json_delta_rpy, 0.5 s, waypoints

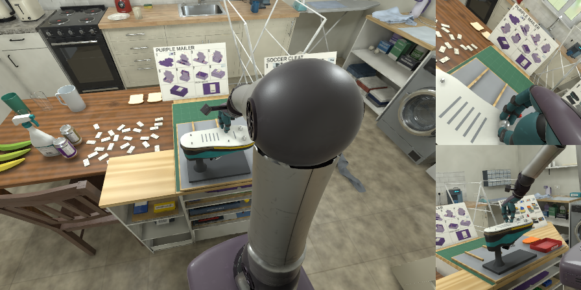R 522 -67 229, -1 0 -100, 100 -6 -1, 10, tips 16 33 124, 24 58 125, 6 59 125, -10 43 56, -22 42 51. Base. Camera 16 130 754, 62 -21 -76, -31 -95 0

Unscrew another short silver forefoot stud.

{"arm": {"position": {"x": 0.3, "y": -0.9, "z": 0.6}, "rotation": {"roll": 0.3, "pitch": -0.6, "yaw": 52.3}, "grip": 0.00, "thumb": {"thumb_x": -2.1, "thumb_y": 8.7, "thumb_z": -2.9}, "index": {"index_x": -1.1, "index_y": -5.4, "index_z": -1.1}, "middle": {"middle_x": 0.9, "middle_y": -4.6, "middle_z": -2.1}, "ring": {"ring_x": -0.1, "ring_y": 0.4, "ring_z": -0.2}, "little": {"little_x": 0.4, "little_y": 0.0, "little_z": 0.0}}, "base": {"forward": -0.1, "left": -0.1, "turn_left": 0.0}}
